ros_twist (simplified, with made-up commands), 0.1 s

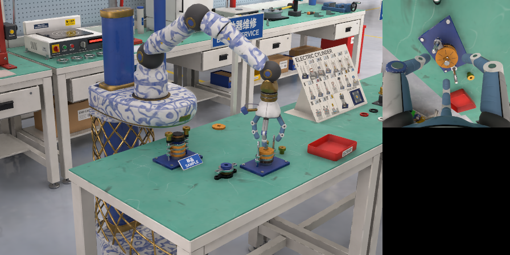R 603 95 111, 0 0 -100, -50 86 0, 71, tips 0 -43 146, 37 22 146, -38 22 146. Base. Camera 1773 -1375 848, -68 64 -35, 68 73 1

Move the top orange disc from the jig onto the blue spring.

twist: {linear: {x: -0.005, y: 0.000, z: -0.102}, angular: {x: 0.00, y: 0.00, z: 0.00}}
gripper: {position: 0.071}
thumb: {thumb_x: 0.000, thumb_y: 0.000, thumb_z: 0.000}
index: {index_x: 0.000, index_y: 0.000, index_z: 0.000}
middle: {middle_x: 0.000, middle_y: 0.000, middle_z: 0.000}
cmd_vel: {linear: {x: 0.000, y: 0.000}, angular: {z: 0.00}}
